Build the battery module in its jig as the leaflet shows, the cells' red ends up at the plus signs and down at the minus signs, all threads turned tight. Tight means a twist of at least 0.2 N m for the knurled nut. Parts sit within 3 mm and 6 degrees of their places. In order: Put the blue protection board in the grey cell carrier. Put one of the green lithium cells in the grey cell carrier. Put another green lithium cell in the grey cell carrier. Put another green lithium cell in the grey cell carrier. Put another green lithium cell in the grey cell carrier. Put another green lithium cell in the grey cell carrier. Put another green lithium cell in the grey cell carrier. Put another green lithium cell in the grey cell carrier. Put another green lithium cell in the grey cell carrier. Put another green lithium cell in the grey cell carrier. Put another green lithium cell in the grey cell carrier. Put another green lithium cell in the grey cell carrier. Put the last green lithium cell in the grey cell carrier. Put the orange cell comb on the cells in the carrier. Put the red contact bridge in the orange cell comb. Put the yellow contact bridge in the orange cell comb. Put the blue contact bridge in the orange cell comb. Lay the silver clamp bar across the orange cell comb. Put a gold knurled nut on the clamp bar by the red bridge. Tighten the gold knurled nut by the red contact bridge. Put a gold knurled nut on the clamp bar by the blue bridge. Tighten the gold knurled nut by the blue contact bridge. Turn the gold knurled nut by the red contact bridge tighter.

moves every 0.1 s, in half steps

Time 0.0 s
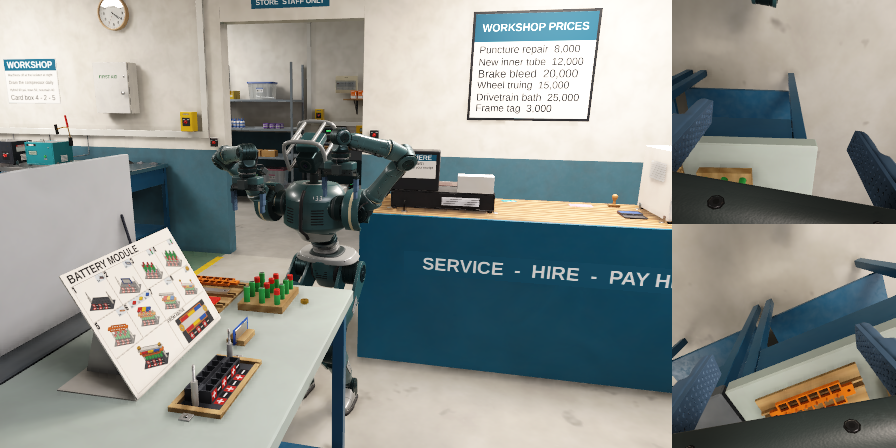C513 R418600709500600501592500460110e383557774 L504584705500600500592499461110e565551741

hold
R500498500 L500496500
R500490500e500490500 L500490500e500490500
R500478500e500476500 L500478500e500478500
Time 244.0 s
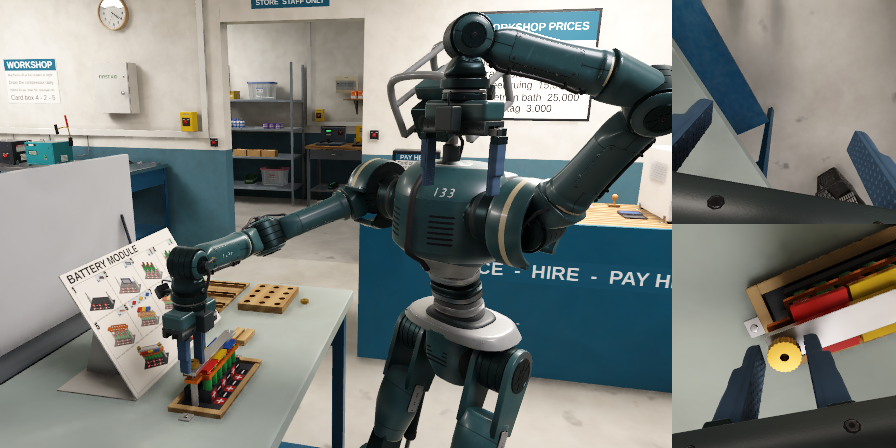C513 R430631480499600501525499597033e457580550 L549532441500600499564499423110e620498445

R500500500501380498500
R500500500501380498500
R500500500502382501500
R500500500502382501500
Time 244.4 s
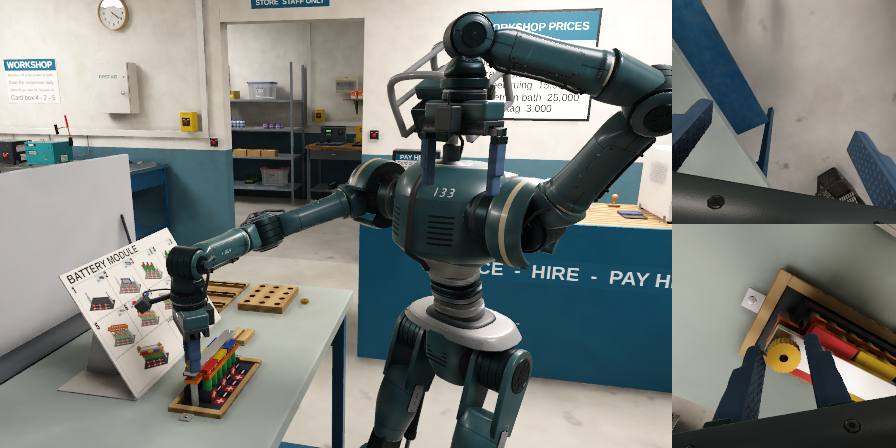C513 R430631481499600501441499581033e456577550 L549532441500600499564499423110e620498445

R501500498500380500500
R500500500500380500500
R500500500500380500500
R500500500502382501500
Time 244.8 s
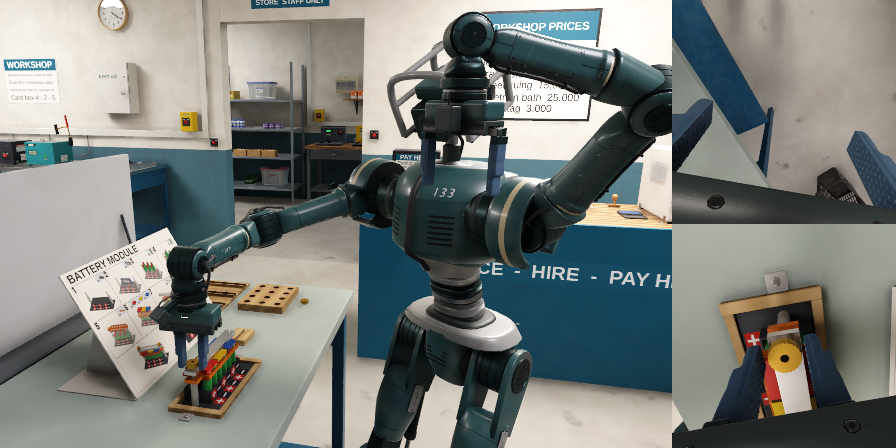C513 R430631480499600501400499505033e456575551 L549532441500600499564499423110e620498445

R500500500502382501500
R500500500503382499500
R500500500503380499500
R500500500500380500500
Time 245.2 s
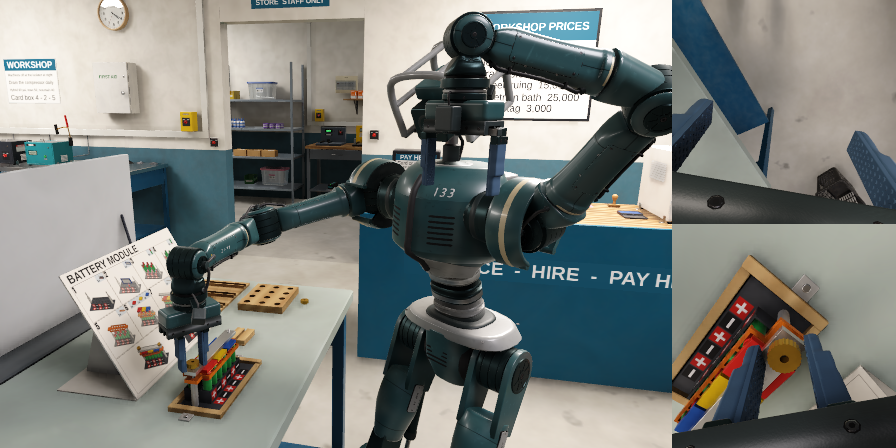C513 R430631480499600501432501426033e455573550 L549532441500600499564499423110e620498445

R500500500500380500500
R500500500503382499500
R500500500503380499500e503502499
R500500500500382500500
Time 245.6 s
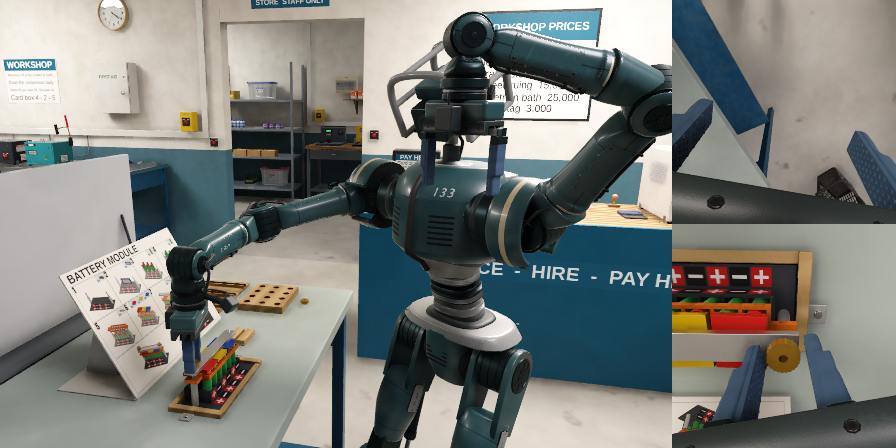C513 R430631480499600501514501401033e455572550 L549532441500600499564499423110e620498445

R500500500500382500500
R500500500502382501500
R500500500502406501467
R500500500500454500500
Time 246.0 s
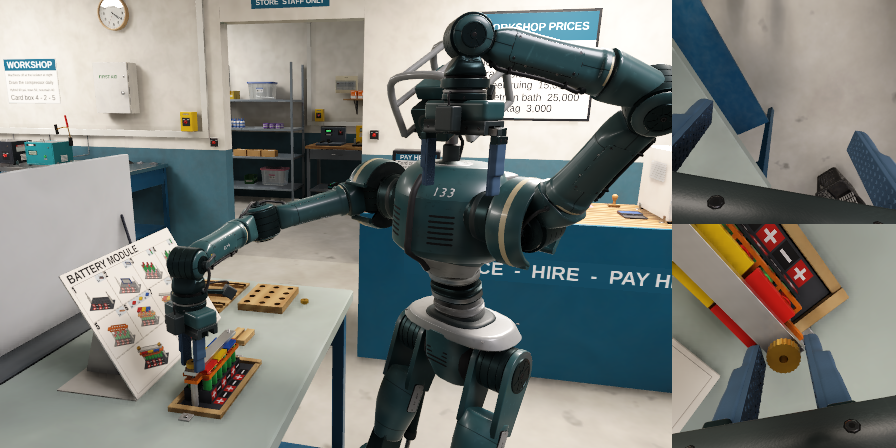C513 R430631480499600501581501442032e455571551 L549532441500600499564499423110e620498445

hold
R502500501500498500500
hold
hold
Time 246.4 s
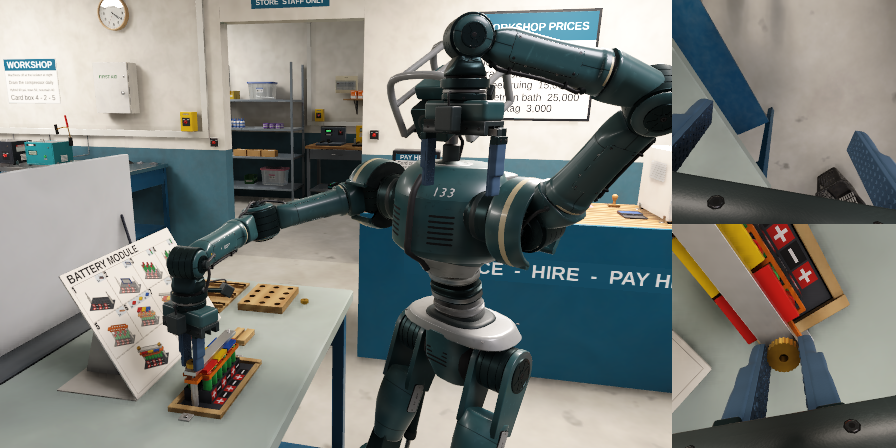C513 R430631481499600501585501447024e455571551 L549532441500600499564499423110e620498445

R500500500500528500500
R500500500500576500500
R500500500500608500500
R500500500498618499500
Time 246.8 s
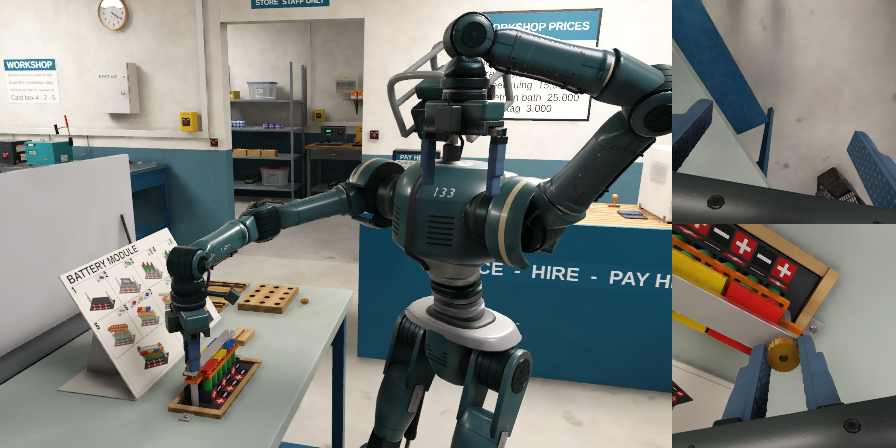C513 R430631481499600501541502409024e455572551 L549532441500600499564499423110e620498445

R500500500498620499500
R500500500498620499500
R500500500497622501500
R501500498497620501500
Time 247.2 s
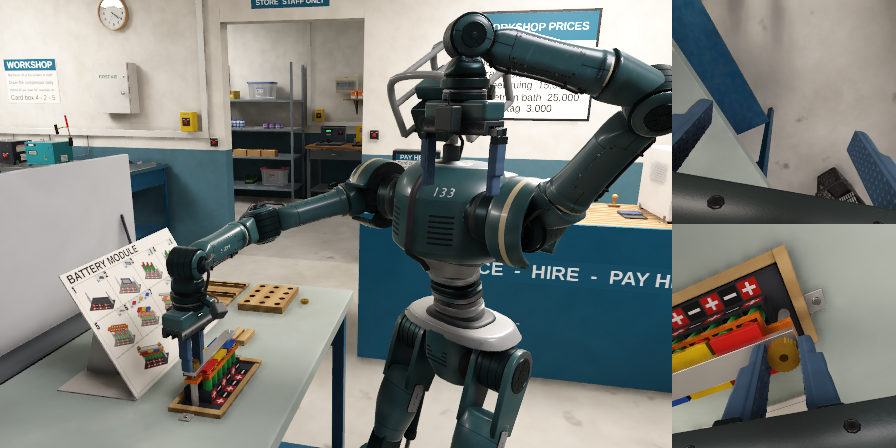C513 R430631481499600502454501411024e455573550 L549532441500600499564499423110e620498445

R501500498497620501500
R501500498497620501500
R500500500497620501500
R500500500497622501500
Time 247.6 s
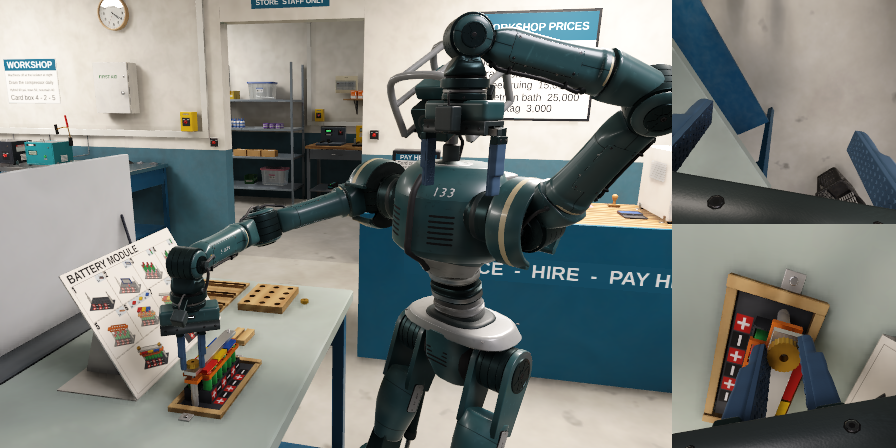C513 R430631481500600502402500479024e456574550 L549532441500600499564499423110e620498445

R500500500497622501500e504518501
R500500500497622501500
R500500500497620501500
R500500500499620502500
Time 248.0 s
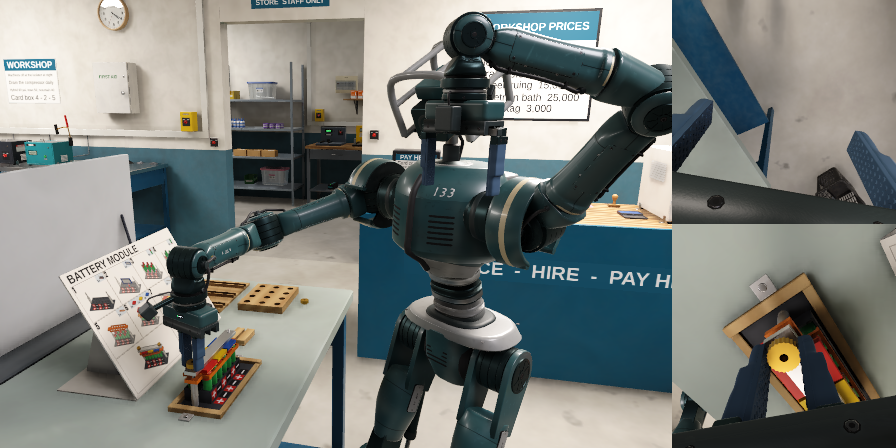C513 R430631481499600501423499564024e456577551 L549532441500600499564499423110e620498445

R500500500500622500500
R500500500498620499500
R500500500498622499500
R500500500498622499500
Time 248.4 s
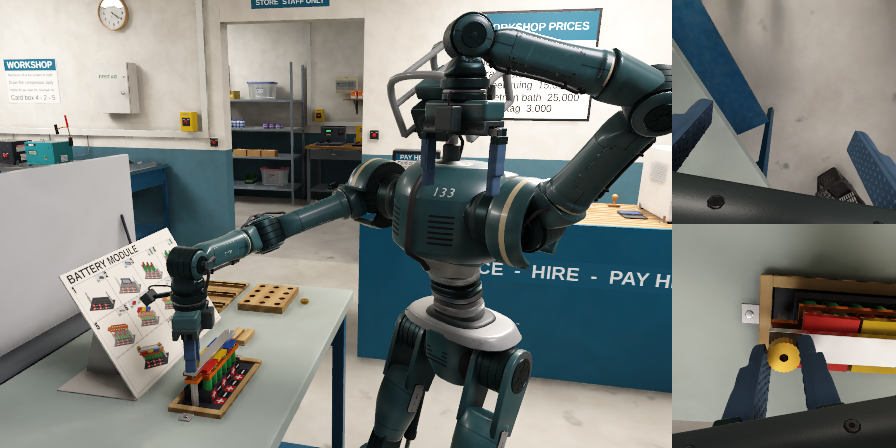C513 R430631481500600501501499600024e457579550 L549532441500600499564499423110e621498445

R500500500497620501500
R500500500497622501500
R500500500498622499500
R500500500498622499500
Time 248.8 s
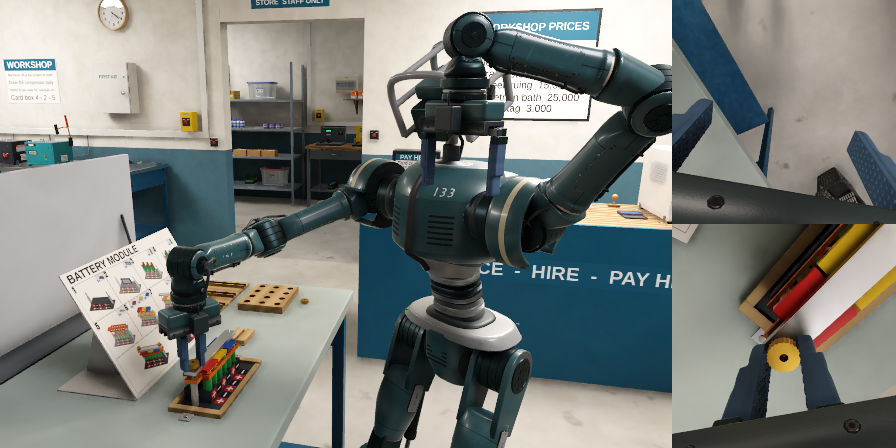C513 R430631480500600501579500561024e458581549 L549532441500600499564499423110e620498445

R500500500498622499500
R500500500498622499500
R500500500499594502500e508516495
R500500500500548500500
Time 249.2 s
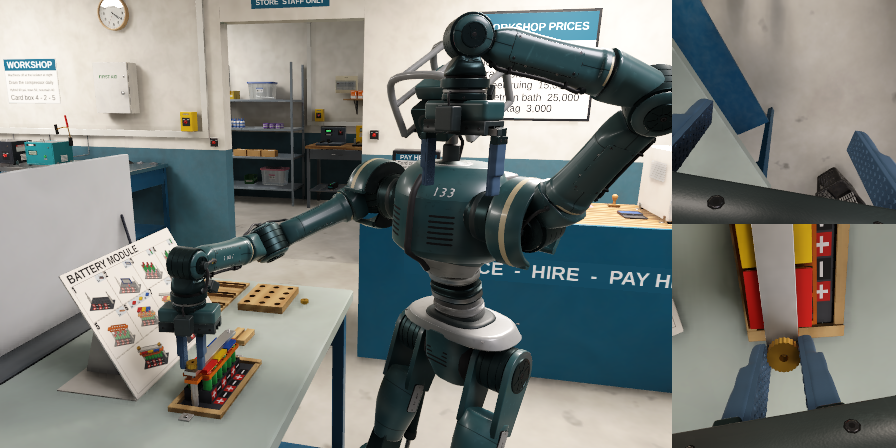C513 R430631480499600501600501491024e459584548 L549532441500600499564499423110e620498445

hold
hold
R500500500500500500510
R500500500500500500509
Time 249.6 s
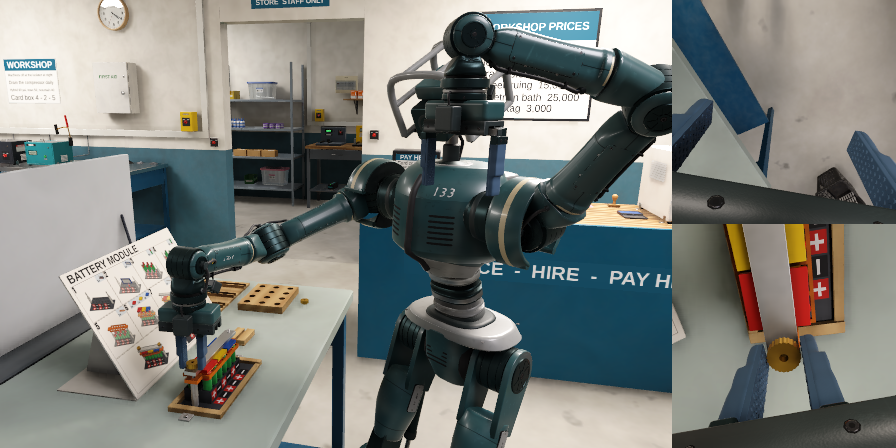C513 R430631480500600501599501488032e460584548 L549532441500600499564499423110e620498445

hold
hold
R500500500500490500500
R500500500500450500500
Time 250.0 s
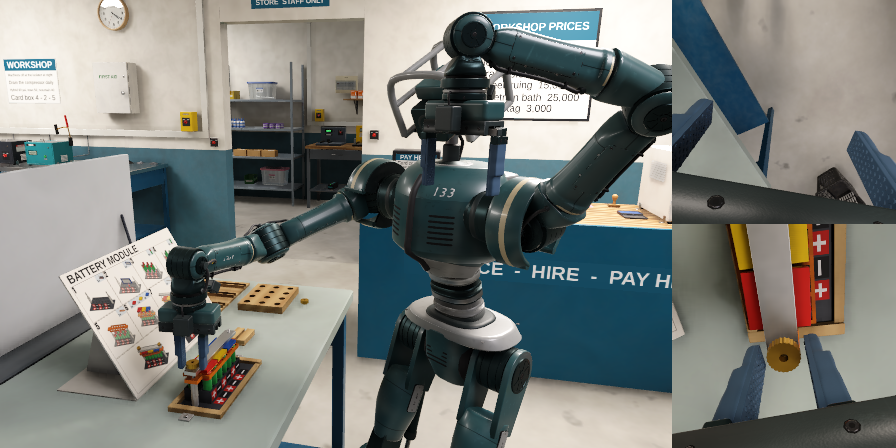C513 R430631480500600501600500496033e460584548 L549532441500600499564499423110e620498445

R500500500500406500500
R499500502502384501500
R500500500502378501500
R501500498500378500500
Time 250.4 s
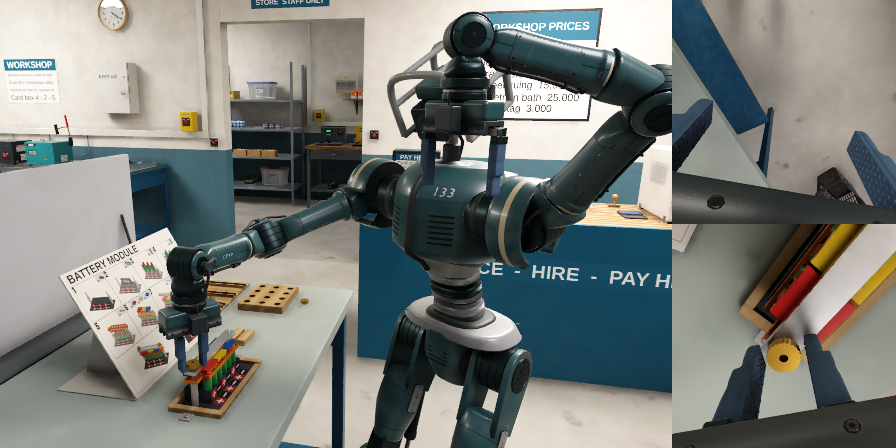C513 R430631480499600501569500572033e458581549 L549532441500600499564499423110e620498445

R500500500500380500500
R500498500502380501500
R500500500502380501500
R500500500502378501500
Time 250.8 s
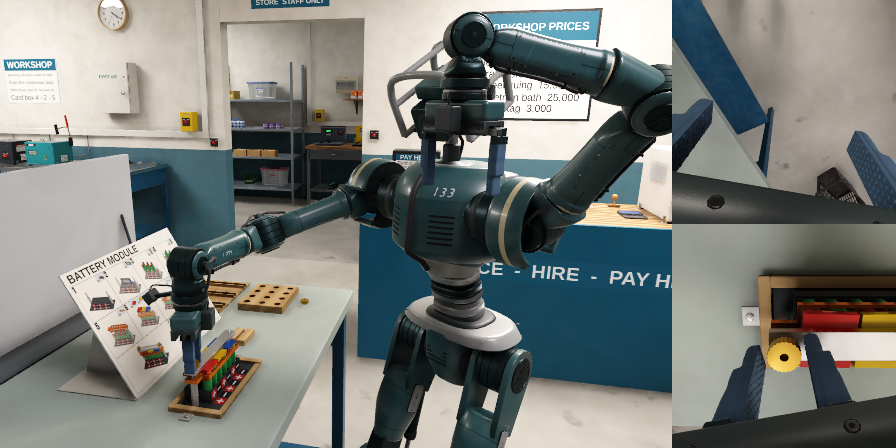C513 R430631481499600501487499599033e457579550 L549532441500600499564499423110e620498445

R500500500500380500500
R500500500501380498500
R500500500503380499500
R501498498502380501500
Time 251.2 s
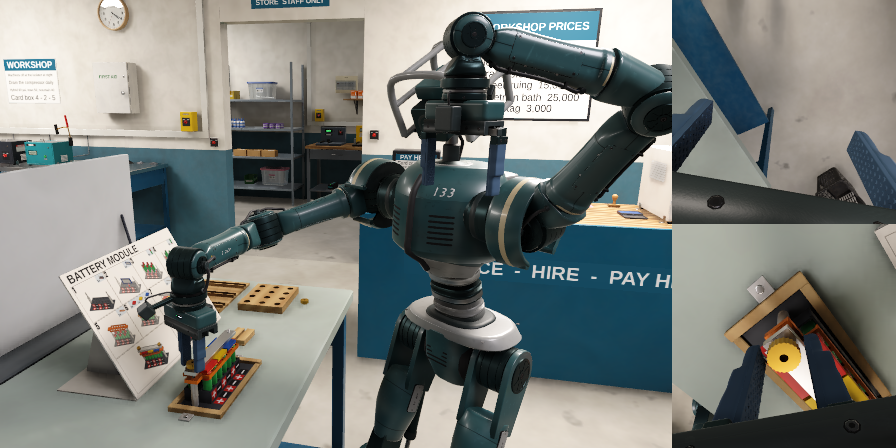C513 R430631480499600501415499552033e456576550 L549532441500600499564499423110e620498445

R500500500500380500500
R499500502500380500500
R500500500502378501500
R500500500502380501500
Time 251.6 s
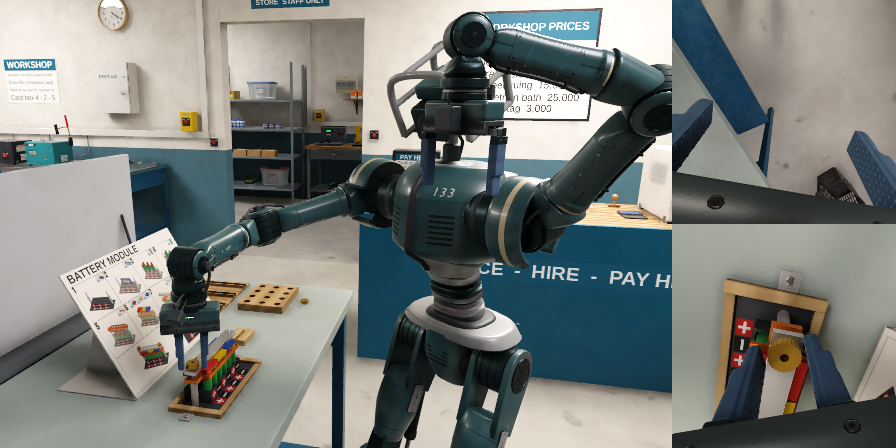C513 R430631480499600501406499466033e455574551 L549532441500600499564499423110e620498445

R500500500503378499500e502500501
R500500500501380498500
R500500500501380498500
R498500499502378501500
